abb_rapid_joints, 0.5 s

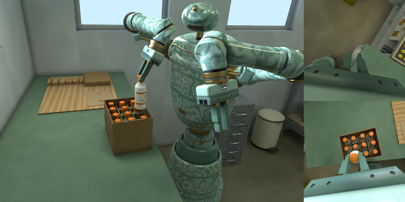R joints 132 -2 -90 90 -124 117 -115, 464 67 304, 44 -10 -89, -24 -97 0, 25. L joints 155 65 -130 97 145 -138 164, 457 487 294, -1 35 -94, 100 0 -1, 16. Torso joints 261. Base. Camera 919 825 617, -51 -75 -43, -84 55 4
T_ROB_R: MoveAbsJ [132.2,-2.0,-90.3,89.7,-124.2,117.2,-115.3], vmax, fine, tool0;
T_ROB_R: g_MoveTo 24.6;
T_ROB_L: MoveAbsJ [155.5,64.6,-129.7,96.7,145.3,-137.7,163.7], vmax, fine, tool0;
T_ROB_L: g_MoveTo 16.1;
Set_torso [261.4];
Set_base [0.0,0.0,0.0];

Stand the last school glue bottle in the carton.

T_ROB_R: MoveAbsJ [130.5,-2.1,-91.2,90.8,-125.1,116.0,-113.5], vmax, fine, tool0;
T_ROB_R: g_MoveTo 15.1;
